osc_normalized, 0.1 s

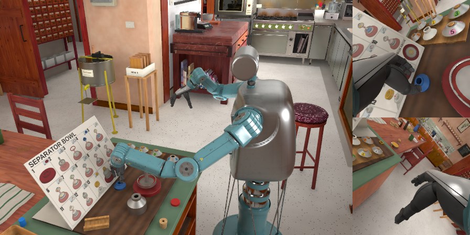R 486 -220 1011, 0 0 -100, 100 0 0, 96, tips 15 -12 123, 21 106 124, 4 106 125. L 632 348 866, 0 0 -100, -76 65 0, 43, tips 15 -18 125, 21 -75 125, 4 -76 125. Base. Camera 54 1303 1697, 26 -86 -44, -96 -29 -1

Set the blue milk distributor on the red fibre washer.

[0.000, 0.000, 0.000, 0.000, 0.000, 0.000, -1.00, 0.000, 0.000, 0.000, 0.000, 0.000, 0.000, 0.000, 0.000, 0.000, 0.001, -0.002, -0.016, 0.000, 0.000, 0.000, 0.20, 0.004, -0.020, -0.003, 0.000, 0.013, 0.000, 0.000, 0.010, 0.000, 0.000, 0.000, 0.000]
